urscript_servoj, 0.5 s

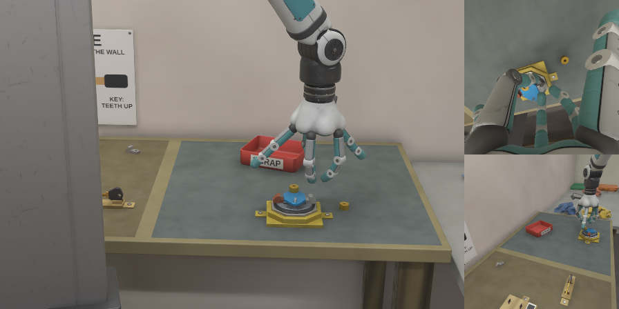R joints 73 52 90 0 38 105, 235 -559 82, 0 0 -100, -100 -4 0, 27, tips 0 -21 147, 111 -36 131, 13 17 146, -13 18 147, -113 -37 129. Torso joints 823. Camera -1098 -96 647, 91 -20 -35, -21 -98 1
servoj([1.2669, 0.9077, 1.5634, -0.0010, 0.6690, 1.8344])
rq_move(212)
set_thumb([0.000, -0.021, 0.147])
set_index([0.111, -0.036, 0.131])
set_middle([0.013, 0.017, 0.146])
set_ring([-0.013, 0.018, 0.147])
set_little([-0.113, -0.037, 0.129])
set_torso([0.823])

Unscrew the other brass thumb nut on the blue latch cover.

servoj([1.2416, 0.8503, 1.6885, -0.0024, 0.6015, 2.7938])
set_thumb([0.000, -0.022, 0.147])
set_index([0.112, -0.037, 0.130])
set_middle([0.013, 0.017, 0.147])
set_ring([-0.013, 0.017, 0.147])
set_little([-0.112, -0.036, 0.130])
